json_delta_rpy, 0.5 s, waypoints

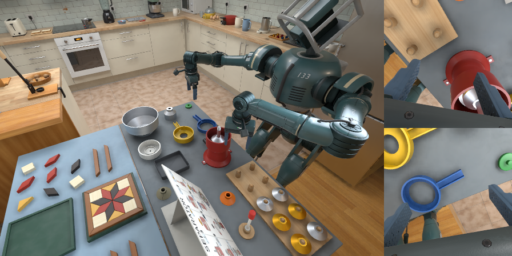R 400 -402 212, 1 0 -100, -20 -98 0, 110. L 439 67 204, 1 -1 -100, 71 -71 2, 77. Base. Camera 863 500 779, -35 -69 -64, -88 48 -4

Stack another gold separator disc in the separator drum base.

{"right": {"position": {"x": 0.2, "y": 0.0, "z": 0.2}}, "left": {"position": {"x": -5.2, "y": 176.0, "z": -72.5}, "rotation": {"roll": 0.1, "pitch": 0.2, "yaw": 0.0}}, "base": {"forward": -0.2, "left": 0.0, "turn_left": 0.0}}
